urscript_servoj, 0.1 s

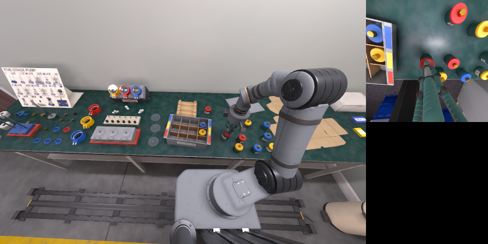R joints 72 -78 22 122 -11 42 -48, 410 -116 104, 0 0 -100, 70 -72 0, 15. Torso joints 738. Base. Head 0 54. Camera 13 169 762, 58 0 -81, 0 -100 0
servoj([1.2543, -1.3685, 0.3837, 2.1375, -0.1921, 0.7252, -0.8416])
rq_move(226)
set_torso([0.738])
set_base([0.000, 0.000, 0.0000])
set_head([-0.0002, 0.9500])

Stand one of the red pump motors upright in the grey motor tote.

servoj([1.1995, -1.3478, 0.2533, 2.1031, -0.2483, 0.9213, -0.8637])
rq_move(255)
set_head([-0.0022, 0.9498])
